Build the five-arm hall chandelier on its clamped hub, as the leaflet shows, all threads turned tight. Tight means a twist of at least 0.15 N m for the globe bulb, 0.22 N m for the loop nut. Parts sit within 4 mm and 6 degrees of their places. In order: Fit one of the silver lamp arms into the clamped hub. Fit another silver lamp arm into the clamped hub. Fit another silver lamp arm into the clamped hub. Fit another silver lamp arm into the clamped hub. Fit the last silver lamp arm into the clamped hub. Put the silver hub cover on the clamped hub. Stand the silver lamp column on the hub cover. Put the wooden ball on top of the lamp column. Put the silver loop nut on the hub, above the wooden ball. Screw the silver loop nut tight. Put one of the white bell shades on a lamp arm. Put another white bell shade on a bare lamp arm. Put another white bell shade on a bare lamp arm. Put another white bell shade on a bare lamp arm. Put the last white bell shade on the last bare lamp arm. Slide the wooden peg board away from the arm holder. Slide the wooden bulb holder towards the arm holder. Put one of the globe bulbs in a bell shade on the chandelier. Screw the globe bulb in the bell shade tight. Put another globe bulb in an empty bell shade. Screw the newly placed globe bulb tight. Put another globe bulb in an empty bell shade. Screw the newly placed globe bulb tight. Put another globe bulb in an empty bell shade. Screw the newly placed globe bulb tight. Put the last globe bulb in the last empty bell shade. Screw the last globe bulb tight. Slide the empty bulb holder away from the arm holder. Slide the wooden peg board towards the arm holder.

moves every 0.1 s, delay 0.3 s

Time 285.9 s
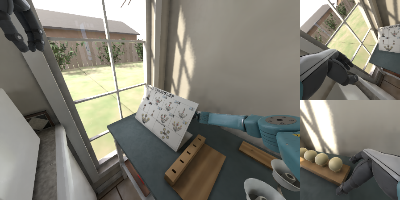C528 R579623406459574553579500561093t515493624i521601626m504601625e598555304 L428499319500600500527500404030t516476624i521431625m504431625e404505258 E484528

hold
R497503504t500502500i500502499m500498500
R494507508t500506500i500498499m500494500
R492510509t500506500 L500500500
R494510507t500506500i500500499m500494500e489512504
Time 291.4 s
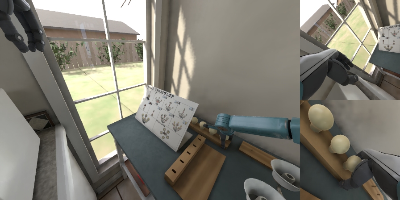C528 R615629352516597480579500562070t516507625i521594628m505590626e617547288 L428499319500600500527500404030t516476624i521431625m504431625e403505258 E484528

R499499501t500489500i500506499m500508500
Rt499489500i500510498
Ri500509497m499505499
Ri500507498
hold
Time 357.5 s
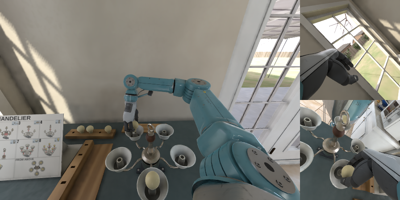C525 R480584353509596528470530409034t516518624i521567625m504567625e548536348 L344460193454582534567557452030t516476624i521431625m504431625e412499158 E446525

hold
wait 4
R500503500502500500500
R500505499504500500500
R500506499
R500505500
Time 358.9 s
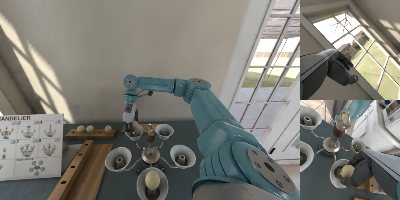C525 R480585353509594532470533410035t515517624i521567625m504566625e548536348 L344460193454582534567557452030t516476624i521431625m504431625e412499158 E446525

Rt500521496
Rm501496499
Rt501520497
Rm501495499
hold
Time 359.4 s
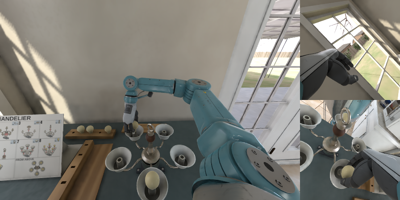C525 R480586353508594532470533410035t514516624i521565625m504566625e548537348 L344460193454582534567557452030t516476624i521431625m504431625e412499158 E446525

hold
R501501501
R501496501t502519496i499490497m500493498
R500490500t501512498i499492498m500493498
R500490499
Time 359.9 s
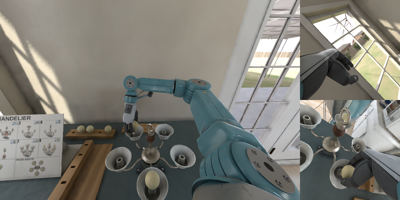C525 R480586353509594532470533410031t515520624i521566625m504566625e548537348 L344460193454582534567557452030t516476624i521431625m504431625e412499158 E446525

R500494500
hold
hold
hold
hold
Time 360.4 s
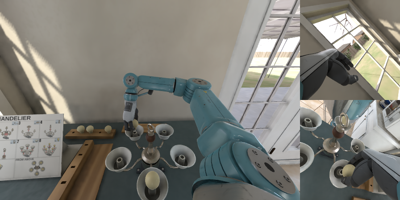C525 R480583353509595531470533410031t515520624i521566625m504566626e548536348 L344460193454582534567557452030t516476624i521431625m504431625e412499158 E446525

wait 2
R500503501499500499500
R500506502498500498500
R500508502498500498500
R500507501
R500506500
R500505500
R500505500
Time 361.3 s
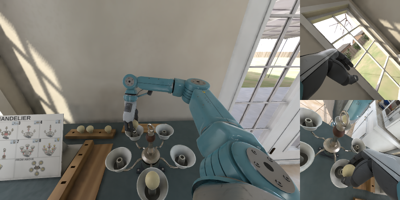C525 R480585353511595529471531410031t515520624i521566625m504566626e547537348 L344460193454582534567557452030t516476624i521431625m504431625e412499158 E446525

R500505500
R500504500
hold
hold
hold
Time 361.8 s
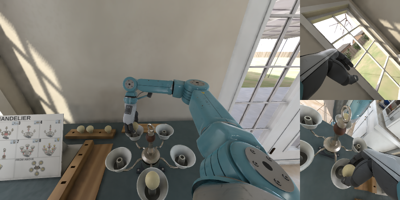C525 R480588353511595529471531410031t515520624i521566625m504566626e547537348 L344460193454582534567557452030t516476624i521431625m504431625e412499158 E446525

hold
R499500500500522500500t502514498i499492498e508497499
R497501501500545500500
R497501502500554501500
R498500502500555501500t502516497i499490498m501493498
R498500503500555500500t502518496i499489497m501492497e517502497
R498501503500555500500t502520495i499487496
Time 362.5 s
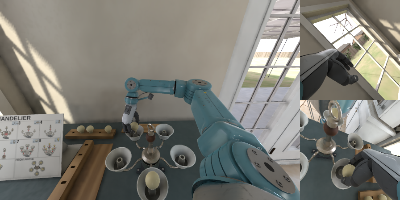C525 R480588353524595521431531435031t515519624i521566625m504565626e552537347 L344460193454582534567557452030t516476624i521431625m504431625e412499158 E446525

R499501503500555501500
R500500503500556501500i500488496m500492497e509499498
R500500503500556500500t501520496
R500500503500555500500
R501500503500555501500
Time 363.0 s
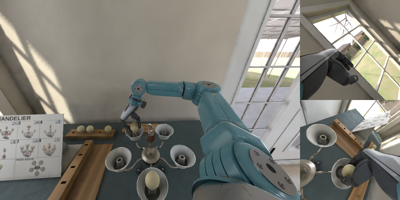C525 R479588354531595495406531514030t516520624i520565625m505565625e559538346 L344460193454582534567557452030t516476624i521431625m504431625e412499158 E446525

R502500502500556501500e492493501 Le501500500
R502500502500556500500
R502500502500555500500
R503501501500555500500e482492502
R503500500500555500500
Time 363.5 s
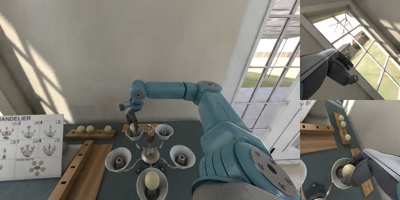C525 R479589354511595472462531587030t515520624i521565625m504565625e556536346 L344461193454582534567557452030t516476624i521431625m504431625e412499158 E446525

R503500500500556500500
R502501499500556500500e480493501
R502500498500555500500
R502500498500551500500
R501500499500533500500
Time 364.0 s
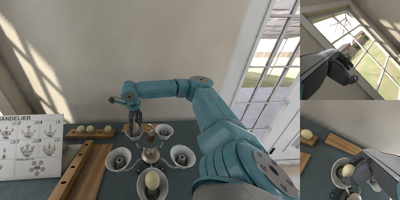C525 R480589355482595475553531579030t515520624i521565625m504565625e547532347 L344460193454582534567557452030t516476624i521431625m504431625e412499158 E446525

R500500500500513500500t502518496i499490497
R500500500t502514498i499492498m500494498
hold
hold
Rt501507499i500496499m500497499
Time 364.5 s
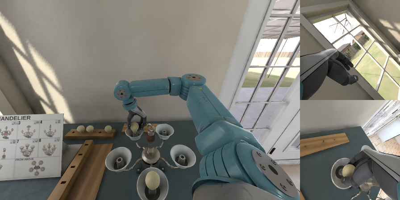C525 R480588354471595489588531536030t515520624i521565625m504565625e542531347 L344460193454582534567557452030t516476624i521431625m504431625e412498158 E446525

R500500500500501500500t500501500i500499500m501500500
Rt500499500i500501500m500501500
R499500500500497500500t500499500i500502500m500502500e501496499
R499500501499477501500t500498500i500502500m500502500e508498499
R498499502498456502500t500498500i500503500m500503500
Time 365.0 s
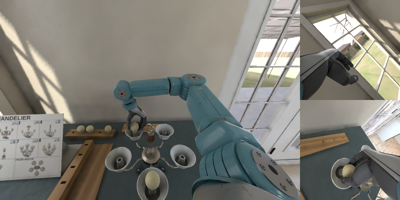C525 R480588354471595490589531535033t515518625i521566626m504566626e542531347 L344460193454582534567557452030t516476624i521431625m504431625e412498158 E446525

R498498502498446502500t500493500i500511500m500512500
R497498502498444502500t500493500i500512500m500514500
R497498501497444501500t500495500m500510500e518506498
R497498500497445500500t500499500
R497498500497445500500t500502500
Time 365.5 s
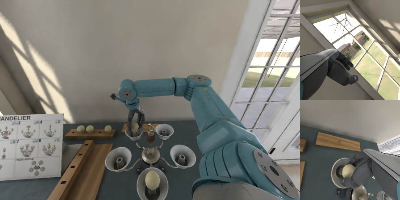C525 R479588354484594470542534584049t515512625i521576626m504577626e550533347 L344460193454582534567557452030t516476624i521431625m504431625e412498158 E446525

R497499499497444500500e509503498
R497498498498444499500t500502500
R497498498498444498500
R498498498498444498500
R498499497499444498500e494498500
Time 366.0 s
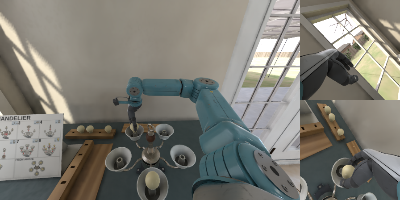C525 R479586354524592468445540574053t515513625i521580626m504581626e555535346 L344460193454582534567557452030t516476624i521431625m504431625e412498158 E446525

R499499496499444499500
R500499496500444499500
R501500496500445500500
R501500497500445500500
R502500497500444500500e491498502
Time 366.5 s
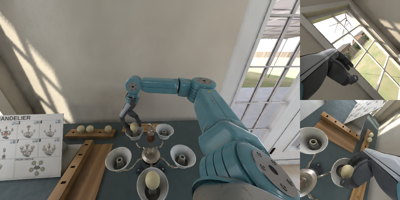C525 R479586354542591504410542492053t515513625i521581626m504581626e552535347 L344460193454582534567557452030t516476624i521431625m504431625e412498158 E446525

R503500497500444500500
R503500498500444500500
R504501498500444500500
R504500499500445500500e493498501
R504500500501445500500e494497500
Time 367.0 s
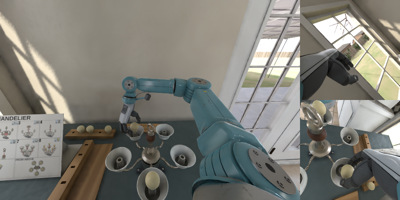C525 R480586353519591537459542419053t515513625i521581626m504581626e547536348 L344460193454582534567557452030t516476624i521431625m504431625e412498158 E446525

R504500501501444500500e496497500
R504500502500444499500
R503500503500444499500
R502500503500445500500
R502500503500445500500
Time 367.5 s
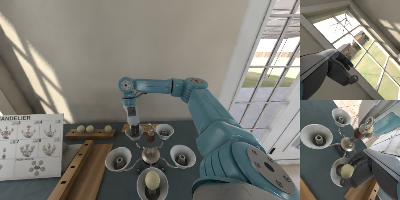C525 R480586354482591538539542418053t515513625i521581626m504581626e545535348 L344460193454582534567557452030t516476624i521431625m504431625e412498158 E446525

R502500503500448500500e503499500
R501500502500467500500
R500500501500487500500
hold
hold
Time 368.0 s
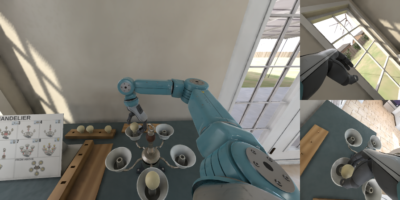C525 R480585354459591510588542478053t515513625i521581626m504581626e546536348 L344460193454582534567557452030t516476624i521431625m504431625e412498158 E446525

hold
R500500500500501500500t500505500i500495500m500494500
R500500500500502500500
Ri500495500m500494500
Rt500504500i500494500m500494500
Rt500504500i500494500m500494500
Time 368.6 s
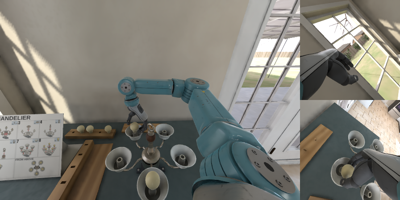C525 R480585354459591510588542479046t515516625i521577626m504577626e546536348 L344460193454582534567557452030t516476624i521431625m504431625e413498158 E446525

Rt500504500i500494500m500494500
Rt500500499i500498500m500498499
R499500500500504500500t500507499i500495499m500497499
R499500498500522500500t501515497i499490498m500495498
R498500497500542500500t502521495i499487496m500493497
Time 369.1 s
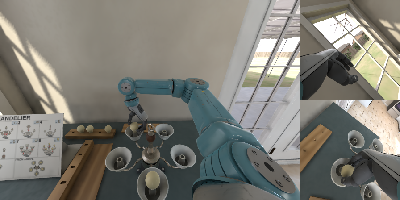C525 R481586354459591510588542478038t515518624i521572626m504571626e546536348 L344460193454582534567557452030t516476624i521431625m504431625e412498158 E446525

R497500496500553500500e497498500
R497500497500556500500t502520495i499486496m501491497e498498500
R497500497500557500500t502519496
R497500498500557500500
R496500499500557500500e503498500
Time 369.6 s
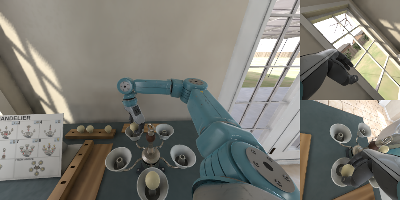C525 R480586354480591537545542421035t515521624i521572625m504571625e545536348 L344460193454582534567557452030t516476624i521431625m504431625e412498158 E446525

R496500500500557501500e505497499
R496500501500556501500e507498499
R496500502500556501500e508499499
R497500503499557500500e508500499
R497500504499557500500
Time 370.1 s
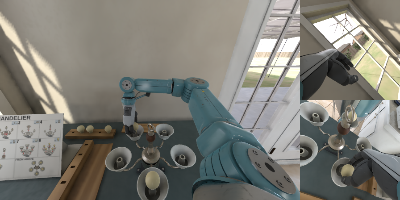C525 R480586353517590539463543417035t515521624i521572625m504571625e547535348 L344460193454582534567557452030t516476624i521431625m504431625e412498158 E446525

R498500504500556501500
R498499504500556501500
R499499505500557501500e509499497
R500500505500557500500e508497497
R501500504500556501500e507497498
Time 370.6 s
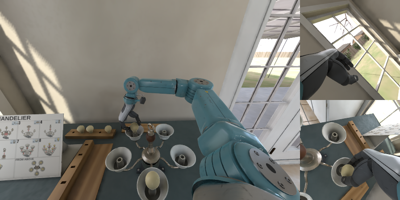C525 R480586354542590505410543488035t515521624i521572625m504570625e551536347 L344460193454582534567557452030t516476624i521431625m504431625e412498158 E446525

R501500504500556501500
R502500503500557500500
R503499503500557500500
R503500502501557500500e500496499
R504500501501557500500
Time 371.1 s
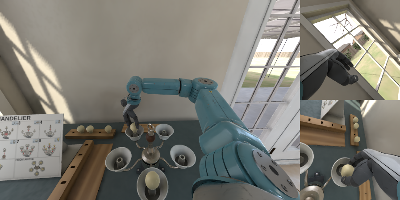C525 R479587354523590464452543576035t515520624i521571625m504570625e554535347 L344460193454582534567557452030t516476624i521431625m504431625e412498158 E446525

R504500500501557500500
R504500500500556500500
R503500499500556500500e492494500
R503500498500557500500
R503500497501557500500
